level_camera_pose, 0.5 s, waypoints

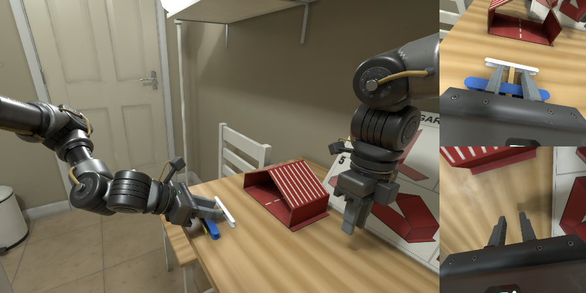R 272 306 349, 0 100 0, 88 0 47, 26. L -12 350 450, 81 47 35, 40 0 -92, 35. Camera 374, 0 37 93, 100 -1 0
R568576337500600500588500547026 L497588362581547535540500408035

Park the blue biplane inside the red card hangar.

R568577337 L497588362581547535540500408000
